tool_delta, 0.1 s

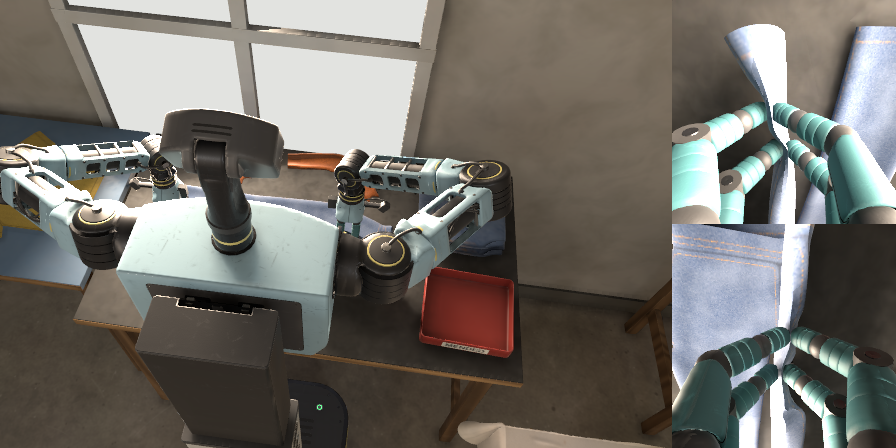R 59 1159 787, -1 100 -9, -12 -9 -99, 0, tips 19 -3 127, 19 13 127, -19 5 131, -19 -12 132. L -384 1189 848, -1 100 -9, 13 9 99, 0, tips 18 -3 129, 19 -18 129, -19 -7 132, -19 8 132. Base. Camera 2048, 2 82 57, 100 -2 0

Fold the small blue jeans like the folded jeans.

R501499500499500500500t500520487i500471482m500460466r500543467 L500501500500500500501t500478483i500536478m500541466r500458466 B500500500
